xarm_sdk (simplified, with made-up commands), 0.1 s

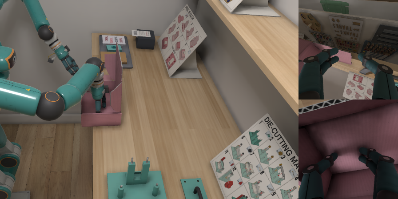R 519 -14 840, 13 0 -99, 12 99 2, 52, tips 0 -35 146, 12 35 146, -12 34 146. L 404 287 847, 61 -26 -75, 7 96 -28, 47, tips 0 33 145, 12 -32 146, -12 -31 147. Base. Camera 470 -1025 1723, 20 76 -62, 98 -15 13
right.set_servo_cartesian([519.1, -14.2, 840.4, 178.8, 7.6, 172.9])
right.set_gripper_position(353)
right.move_thumb(0.0, -35.3, 145.6)
right.move_index(11.5, 34.6, 146.2)
right.move_middle(-11.5, 33.8, 146.2)
left.set_servo_cartesian([404.2, 286.5, 847.0, -159.5, 37.2, -171.5])
left.set_gripper_position(320)
left.move_thumb(0.0, 32.9, 145.2)
left.move_index(11.5, -32.0, 146.3)
left.move_middle(-11.5, -31.3, 146.5)
base.move(0.0, 0.0, 0.0)

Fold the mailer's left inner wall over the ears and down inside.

right.set_servo_cartesian([518.4, -14.0, 826.1, 178.7, 7.4, 173.0])
right.set_gripper_position(395)
right.move_thumb(0.0, -36.3, 146.5)
right.move_index(11.5, 45.2, 147.7)
right.move_middle(-11.5, 34.2, 146.3)
left.set_servo_cartesian([401.1, 288.2, 821.0, -155.3, 44.1, -163.7])
left.move_index(11.5, -32.2, 146.3)
left.move_middle(-11.5, -31.3, 146.6)
base.move(0.0, 0.2, 0.0)
